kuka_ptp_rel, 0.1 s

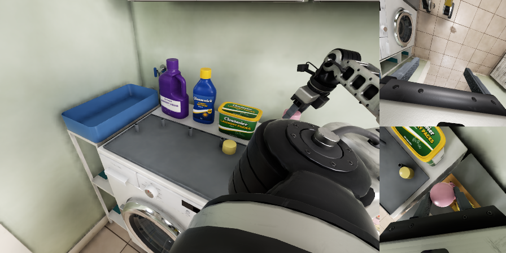R joints 102 139 -85 77 -92 83 -31, 10 -734 184, 29 -19 -94, -54 -84 0, 53. L joints 152 29 -120 90 -39 97 -130, 379 140 451, 0 0 -100, 0 100 0, 110. Torso joints 472. Base. Head -63 34. Camera 80 -79 513, 37 -74 -56, -89 -45 0

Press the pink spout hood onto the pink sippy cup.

R: PTP_REL {A1 0.39, A2 -0.04, A3 -0.74, A4 -1.55, A5 0.06, A6 -0.57, A7 -1.53}
R: GRIP(40.2)
